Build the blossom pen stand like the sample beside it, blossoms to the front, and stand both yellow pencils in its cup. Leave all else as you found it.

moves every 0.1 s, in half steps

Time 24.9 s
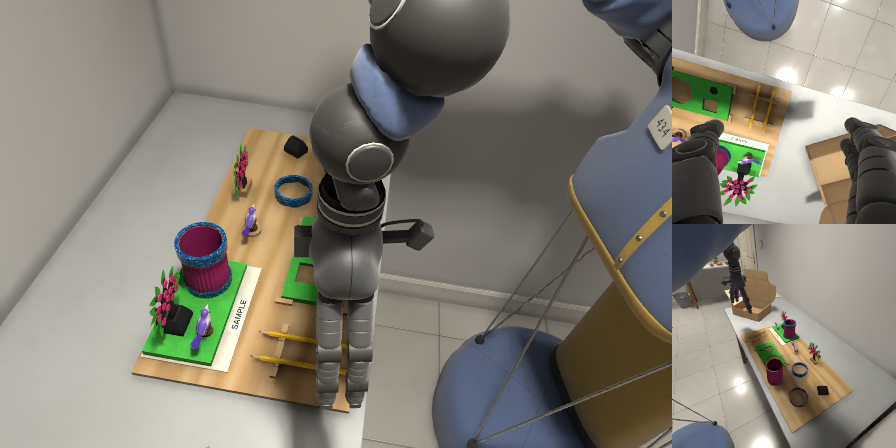C547 R513618324500600500508500400152t500408677i515590678m485590678e529506429

R503498499
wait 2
B500501499
B499502498
R503498499 B499503498
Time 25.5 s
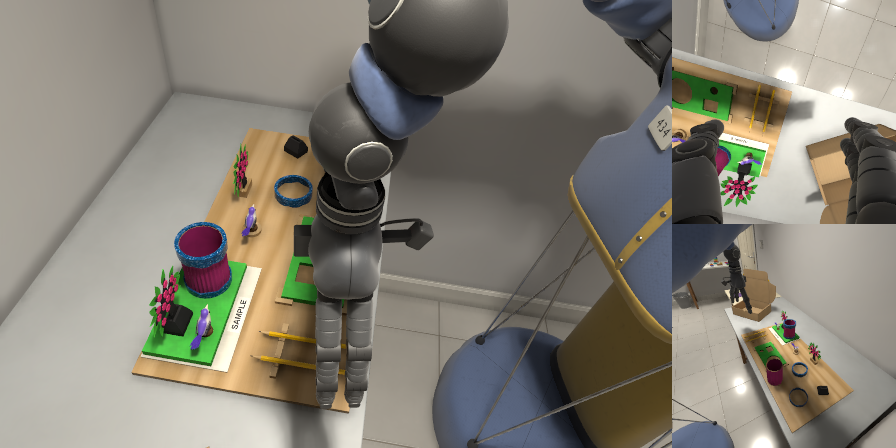C547 R513618324500600500508500400152t500408677i515590678m485590678e529506429

B499503498
R503498499500498500500 B499503498
R502498501 B499504497
R502498501 B499505497
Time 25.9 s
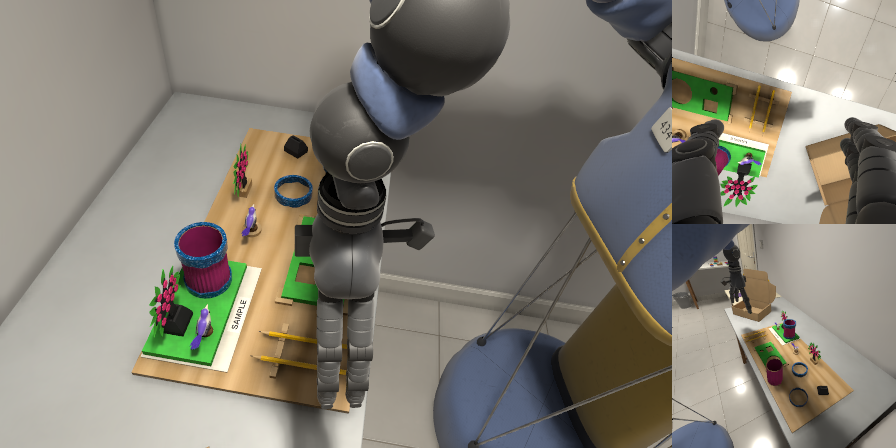C547 R513618324500600500508500400152t500408677i515590678m485590678e530506429

R502498501500498500500 B499505497
B499505496
R502498501502498501500 B499506495
R502498501 B498507495
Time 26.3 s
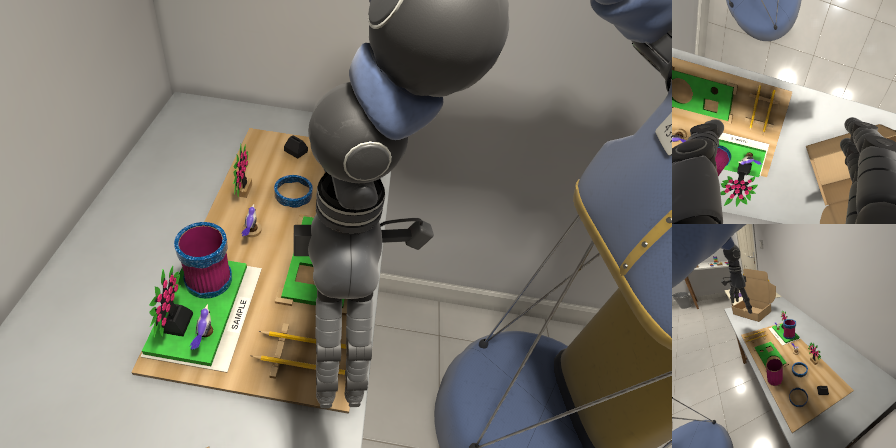C547 R512618324500600500508500400152t500408677i515590678m485590678e531505429

R503498499500498500500 B498508495
R504498501 B498508495
R501498503500498500500 B498508494
R501498503500496500500 B498509494
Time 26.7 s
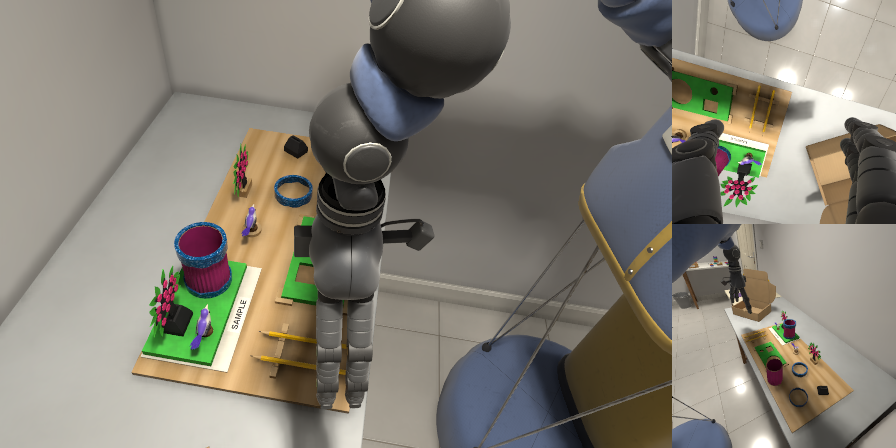C547 R513618324500600500508500400152t500408677i515590678m485590678e533505428

B498509493
R502498501500498500500 B498510493
R503498503500496500500 B498510493
B497511492
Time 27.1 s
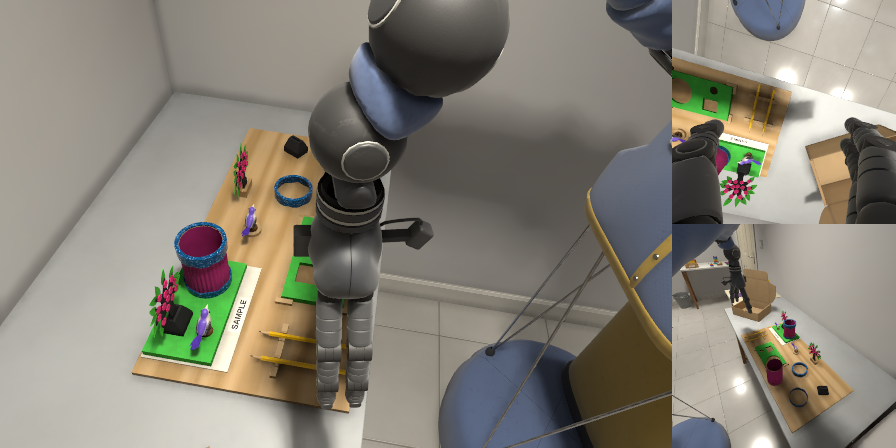C547 R513618324500600500509500400152t500408677i515590678m485590678e535505428

R502498501501498503500 B497511492
R501498503501496503500 B497512492
R501498503500496500500 B497512492
R501500503 B497512491
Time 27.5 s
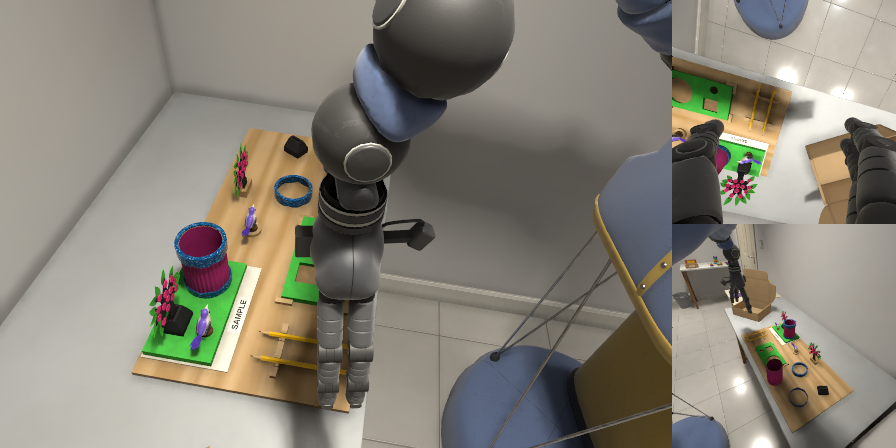C547 R513618323500600500508500400152t500408677i515590678m485590678e538505427

R501498503500496500500 B497513491
R501498503 B497513490
R504498501500496500500 B497513490
R503498503500496500500 B497514490
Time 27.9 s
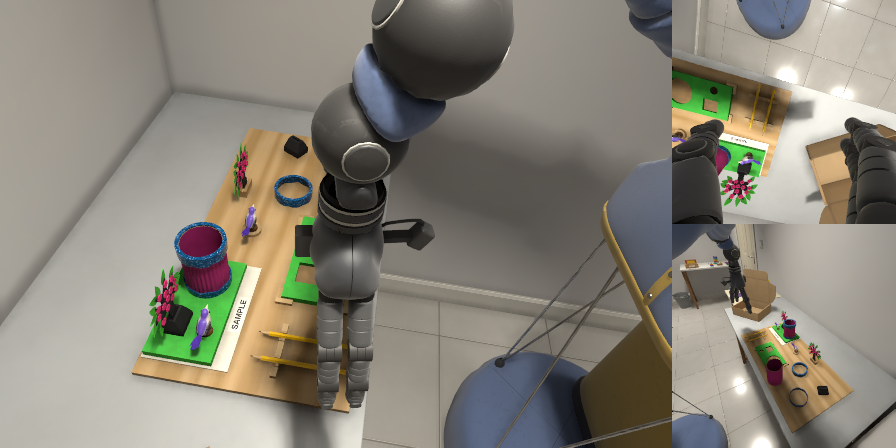C547 R513618324500600500508500400152t500408677i515590678m485590678e541505427

R501498504500496500500 B497515490
R501498503500496500500 B496515490
R503498503500496500500 B496515490
R503498503500496500500 B496515489
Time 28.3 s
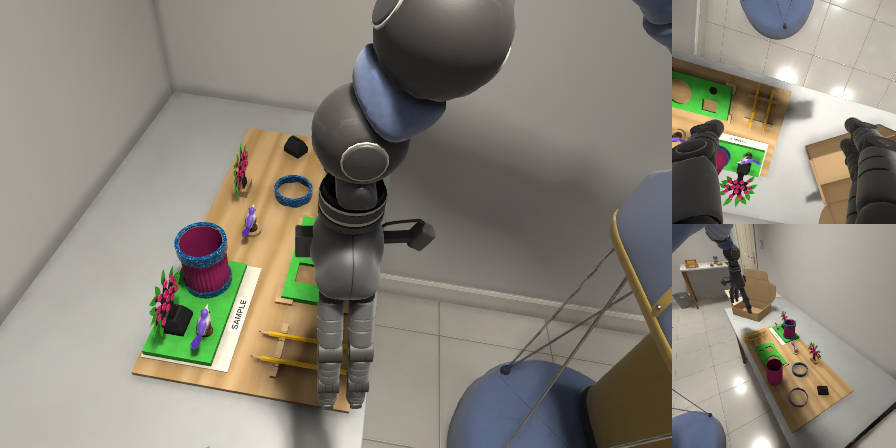C547 R513618323500600500508500400152t500408677i515590678m485590678e544504425

R501498504500496500500 B497515489
R501498504502494501500 B497516488
R501498503 B496516488
R504498501500496500500 B496516489
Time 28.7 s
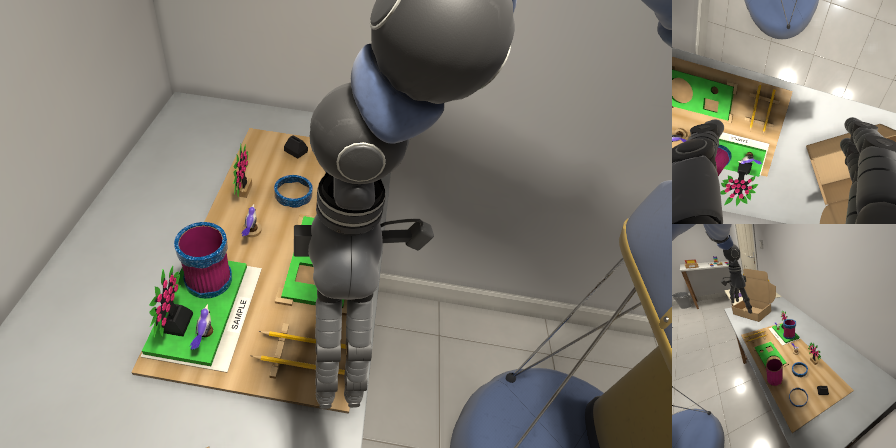C547 R512618324500600500508500400152t500408677i515590678m485590678e548504424

R503498503500496500500 B496517489
R501498504500494500500 B496517488
R501500503500494500500 B496516488
R503498505500496500500 B496517488
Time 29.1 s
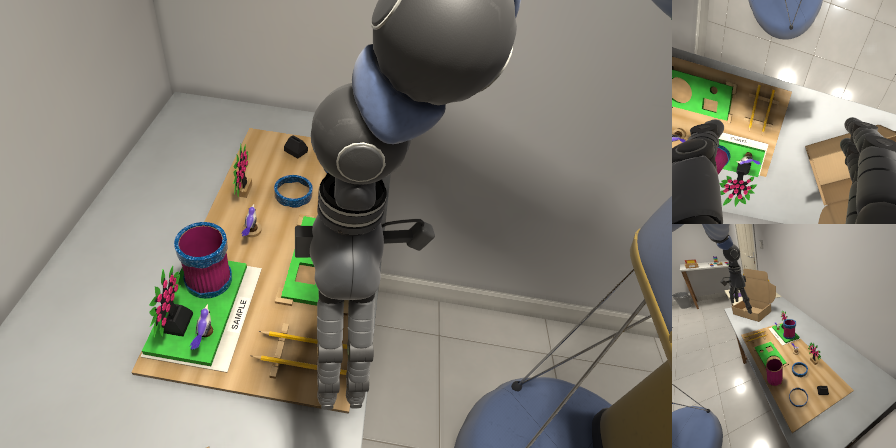C547 R513618324500600500509500400152t500408677i515590678m485590678e552504423

R503498505500496500500 B496517488
R501498503500496500500 B496517488
R501498503500494500500 B496517488
R501498504 B496518487
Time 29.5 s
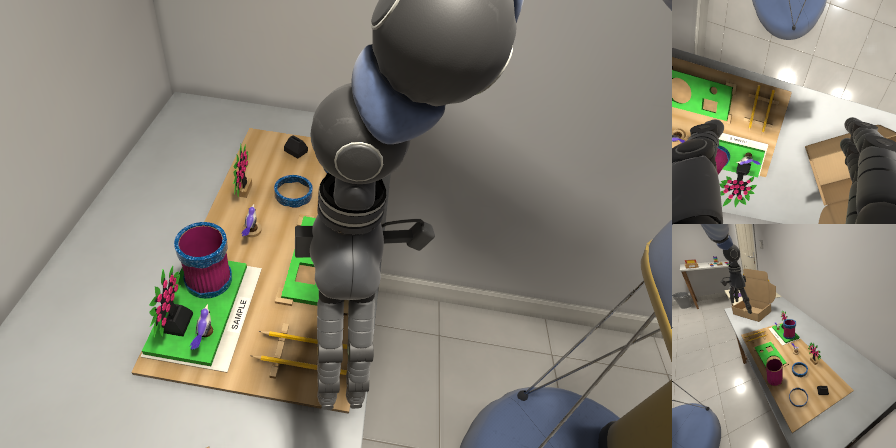C547 R513618323500600500509500400152t500408677i515590678m485590678e556504421

R501496504502496501500 B496517488
R501498504502494501500e504494501 B496517488
R503498505500494500500 B496518487
R503498503500496500500 B496517487
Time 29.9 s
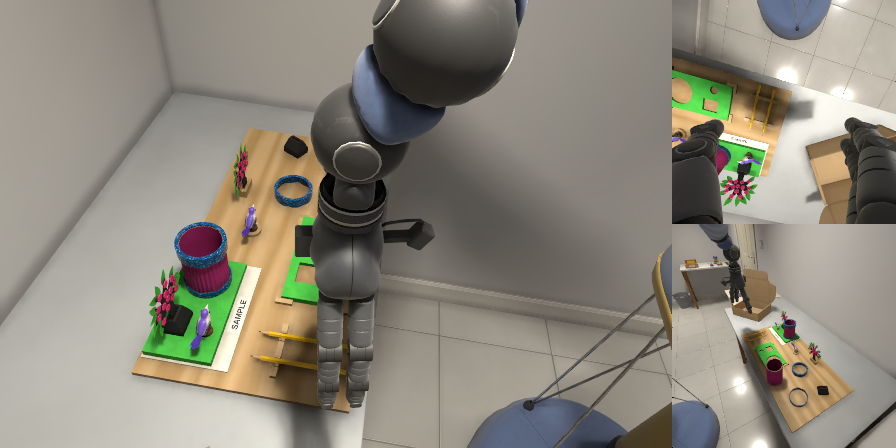C547 R513618324500600500508500400152t500408677i515590678m485590678e560502418

R501498503500496500500 B496517488
R501498504500496500500 B496517488
R501498504500496500500 B496517488
R503498503500494500500 B496517488
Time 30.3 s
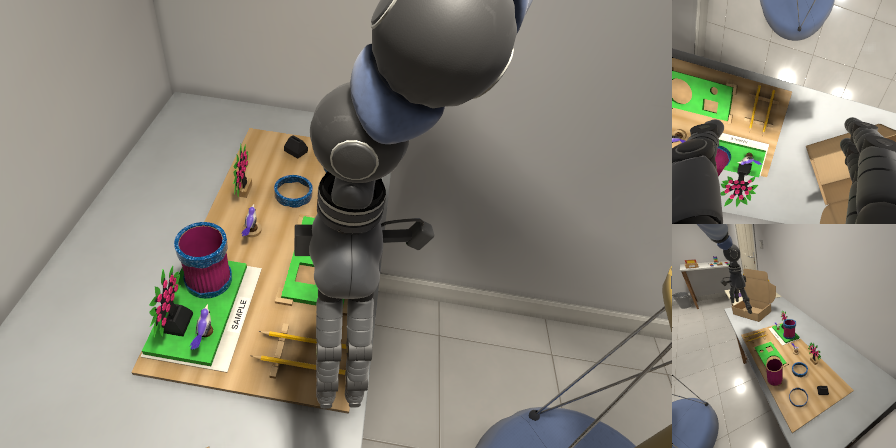C547 R512618324500600500508500400152t500408677i515590678m485590678e564502417

R503498503500494500500 B496517488
R501498503500496500500 B496517488
R501498504502496501500 B496517488
R501498503502494501500 B496517488
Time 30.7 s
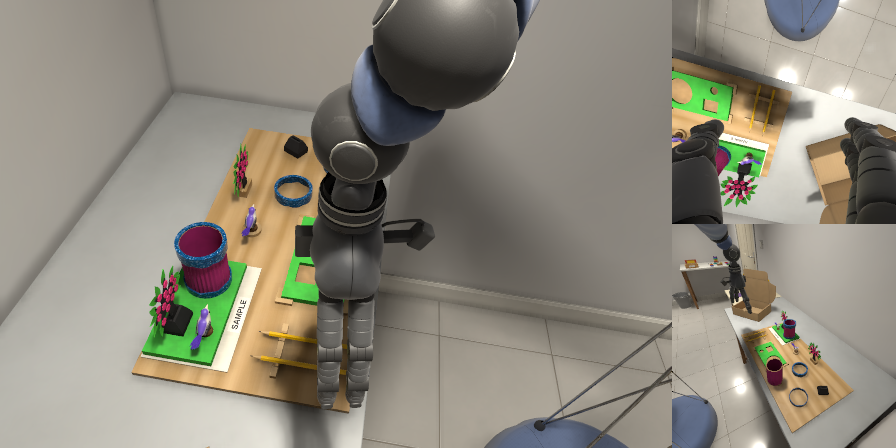C547 R513618324500600500508500400152t500408677i515590678m485590678e568502414

R501498503500494500500 B496517488
R501498503500496500500 B496516489
R501498504500496500500 B496516489
R501496503500496500500 B496515489
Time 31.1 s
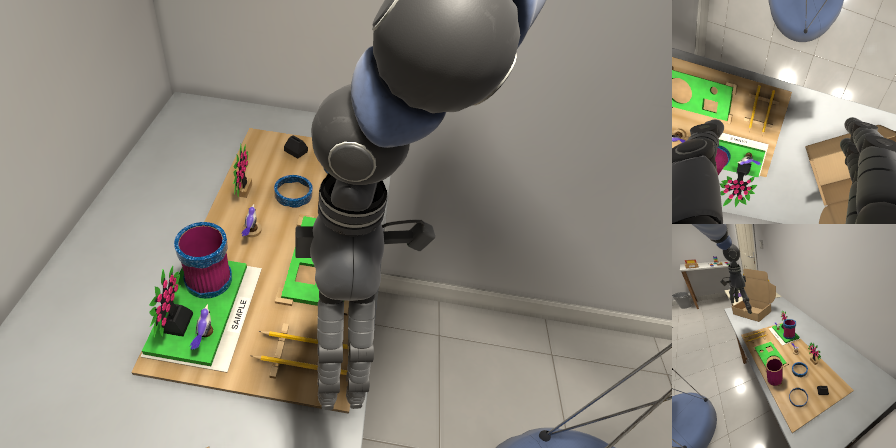C547 R513618324500600500508500400152t500408677i515590678m485590678e572502411

R501496503500496500500 B496516489
R501498503500496500500 B497516489
R501498503500496500500 B497515489
R501498503500496500500 B497514489
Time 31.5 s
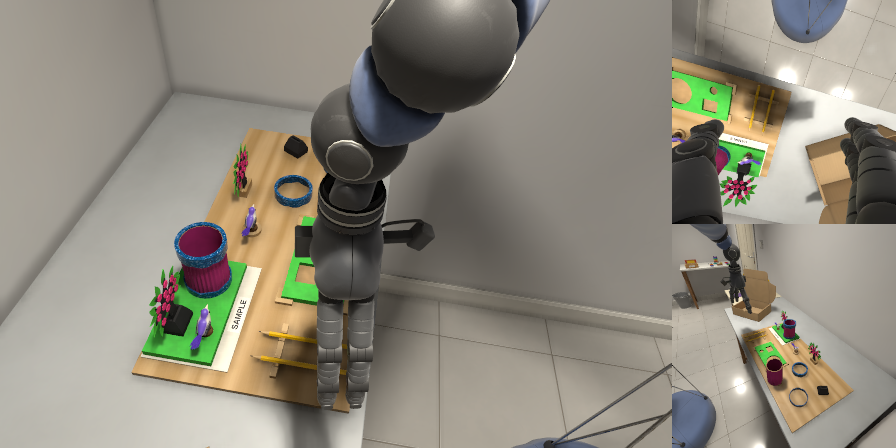C547 R512618323500600500508500400152t500408677i515590678m485590678e575501409

R501498503500496500500 B496514490
R501498503500496500500 B496514490
R501498503502496501500 B497514490
R501498503502496501500 B497513491
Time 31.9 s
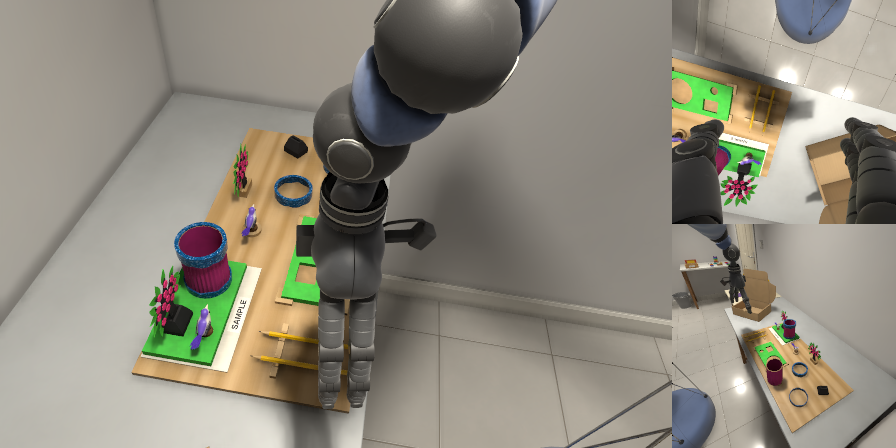C547 R513618324500600500508500400152t500408677i515590678m485590678e578501407

R499500502500496500500 B497513491
R501498503 B497513491
R501496503500498500500 B497512491
R502498501500496500500 B497511492
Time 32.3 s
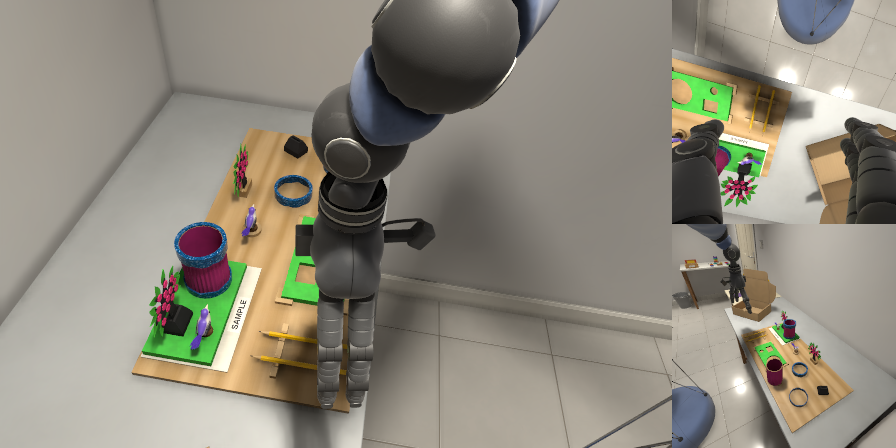C547 R513618324500600500508500400152t500408677i515590678m485590678e581501405

R502498501 B497511492
R501498503500496500500 B498511492
B498510493
R500500500502498501500 B498510493
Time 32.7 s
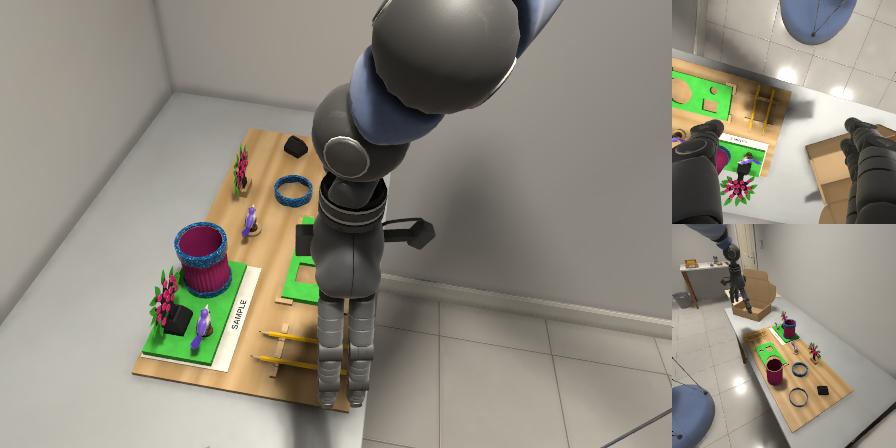C547 R512618324500600500508500400152t500408677i515590678m485590678e583501403

R502500501502498501500 B498510493
R502498501500498500500 B498509494
R502496501500498500500 B498508495
R502498501500498500500 B498508495
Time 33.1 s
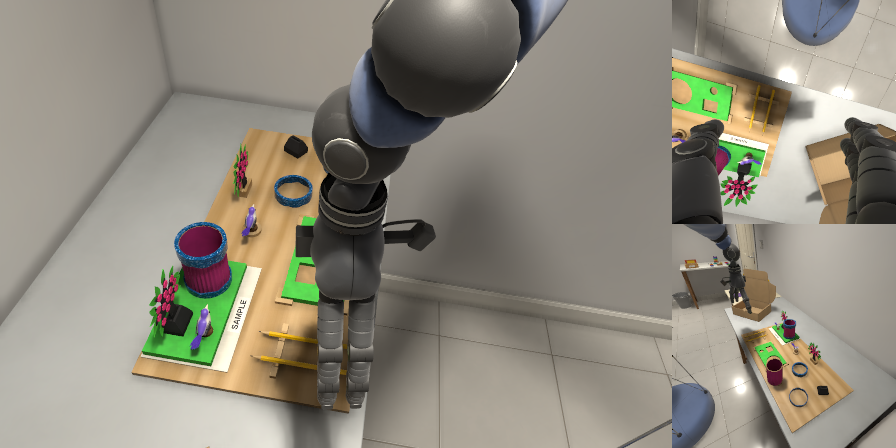C547 R512618323500600500508500400152t500408677i515590678m485590678e585501401

R500498500500498500500 B498507494
R500498500500498500500 B498507495
R502498501500498500500e501496496 B498506496
Re499496496 B498506496
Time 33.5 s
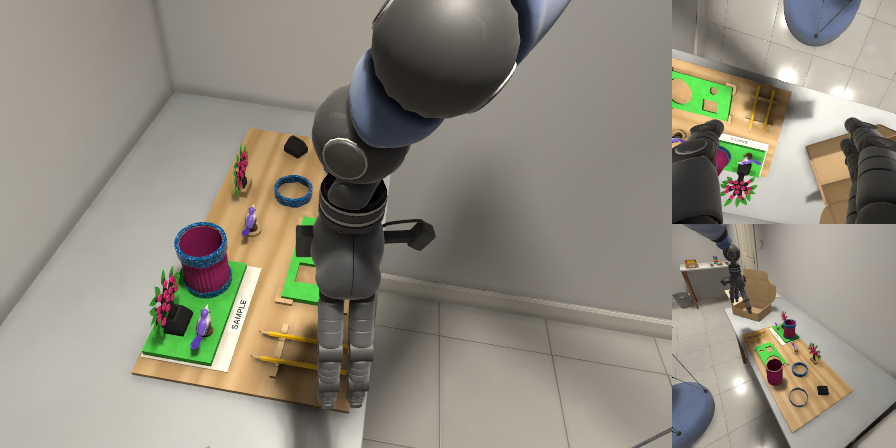C547 R513618324500600500508500400152t500408677i515590678m485590678e586500399

R501496498500498500500 B499505496
B499505496
R501498498500498500500 B499504497
B499504498
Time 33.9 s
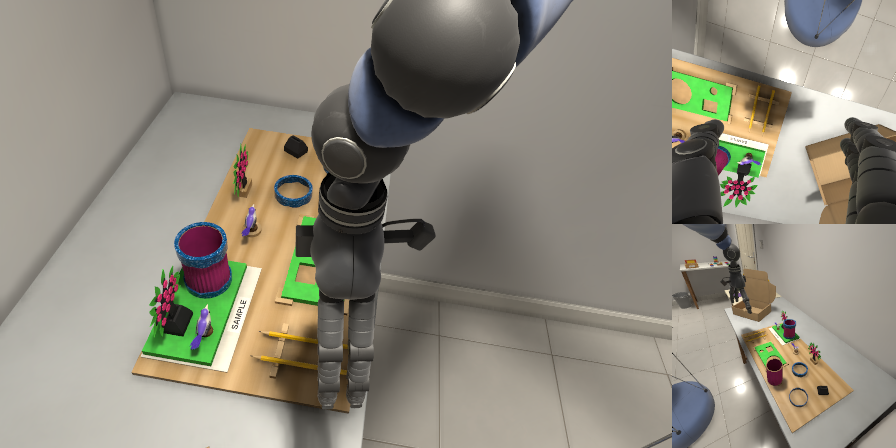C547 R513618323500600500508500400152t500408677i515590678m485590678e587499398

R501498498 B499503498
R501498498
B500502499
hold
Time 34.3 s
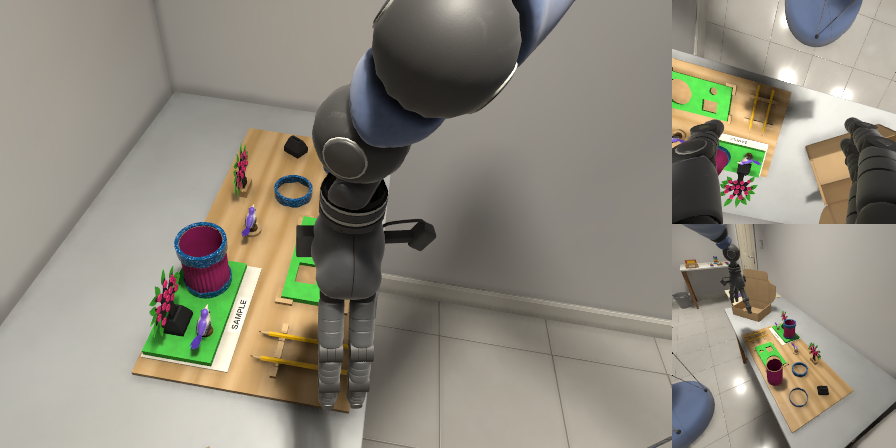C547 R513618323500600500508500400152t500408677i515590678m485590678e588499398

hold
hold
hold
R503500516500496500500t500504500i500496500m500496500
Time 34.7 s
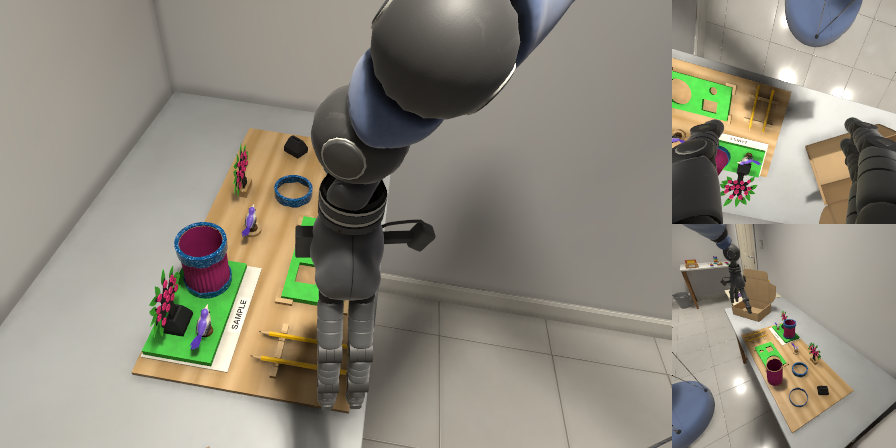C547 R512618324500600500508500400152t500408677i515590678m485590678e588499398

R505506537500490500500t500512500i500488500m500488500
R508510566500482500500t500511500i500489500m500489500
R512514588500472500500t500510499i500490499m500490499e534502551
R515516605500464500500t500507499i500490499m500490499e543498556
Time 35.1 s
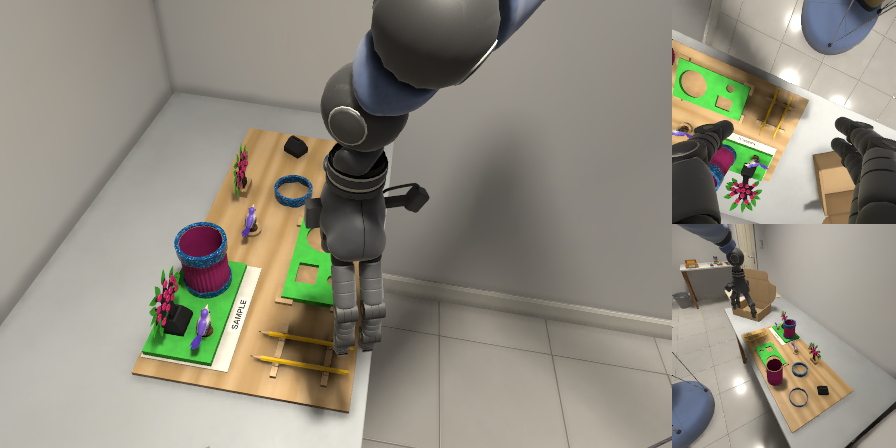C547 R514621340500600499525499403130t500423677i515575678m485575678e593500406

R516518614502458501500t500506500i500490500m500490500e547500557
R516518614502454501500t500506500i500495500m500495500e548502555
R515520616500450500500t500503500i500499500m500499500e547500551
R514520616500448500500t500502501i500494500m500494500
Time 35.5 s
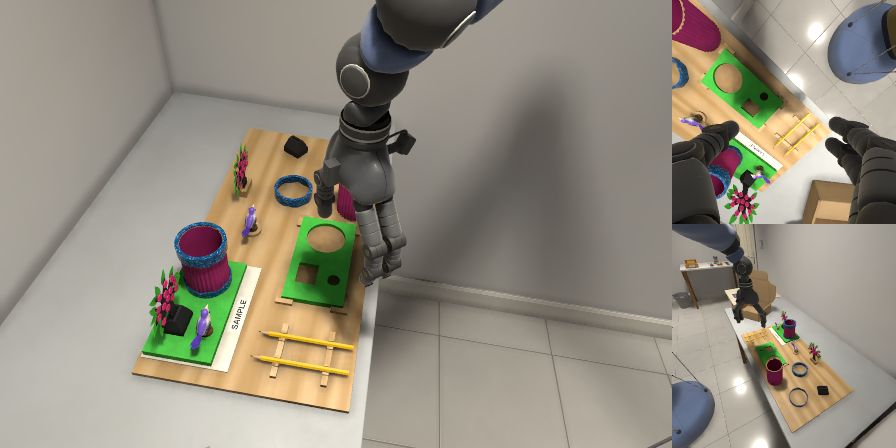C547 R517626366500600499558499418117t500429677i515568678m485568678e604499418

R515518618502446501500t500499500i500498500m500498500
R515518616502446501500t500501500i500499500m500499500e541524557
R515518618502446501500t500511501i500493501m500493501e540540565
R515520616502450501500t500503500i500501500m500501500e539552567
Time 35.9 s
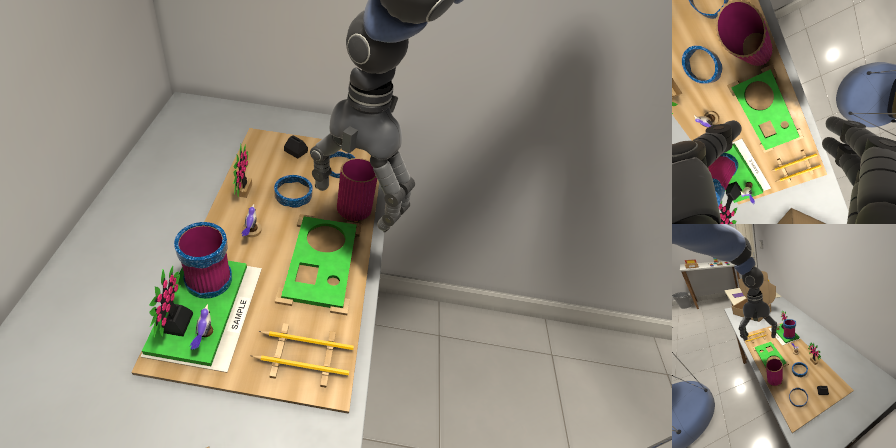C547 R520630392500600499585499448106t500434678i515563679m485563679e615503431

R515520616502452501500e538546558
R514518616502454501500t500497499e537550556
R514516607502460501500e532540544
R513516592502468501500
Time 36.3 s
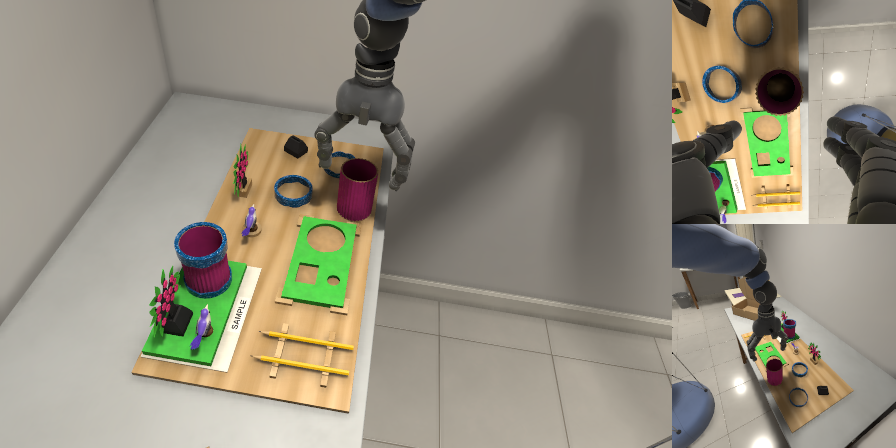C547 R524635417500600499597500477112t500432677i515566678m485566678e624512443

R510512575502476501500e517524524
R506512546502488501500e509534524
R502514520502496501500e501534517
R502512507e495524509
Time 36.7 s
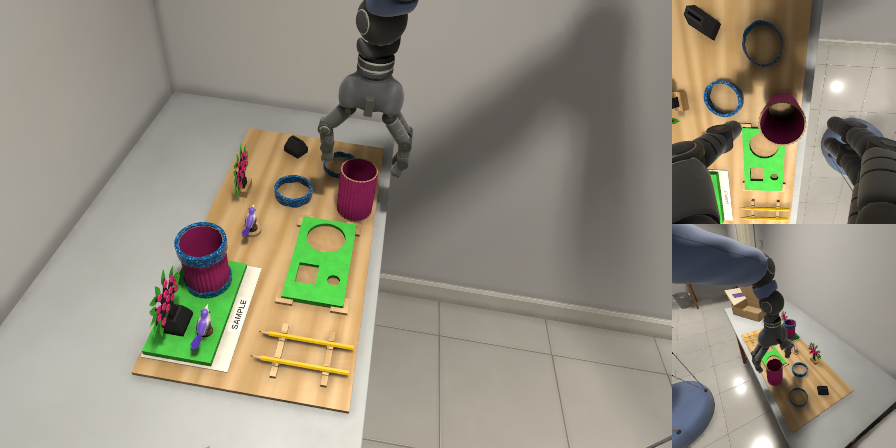C547 R525639426500600499599500486112t500432677i515566678m485566678e627518447

R500504500502498501500e495512503
Re496506501
hold
hold
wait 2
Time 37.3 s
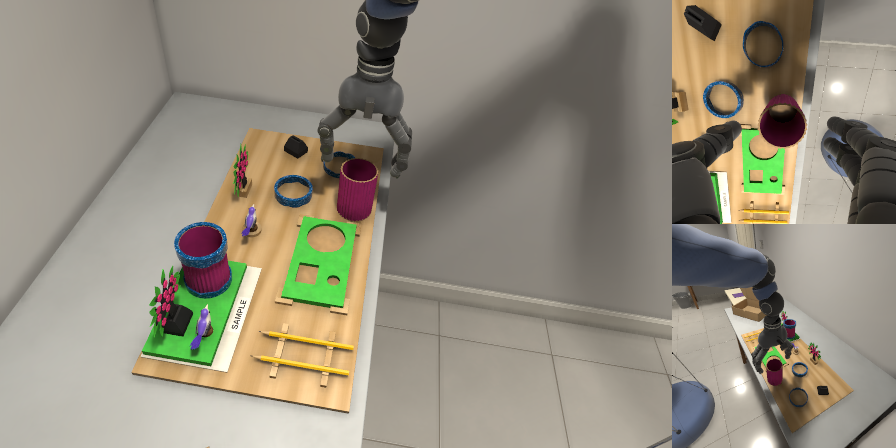C547 R524639427500600500599500487112t500432677i515566678m485566678e627519448

hold
hold
R501496496
R502494494
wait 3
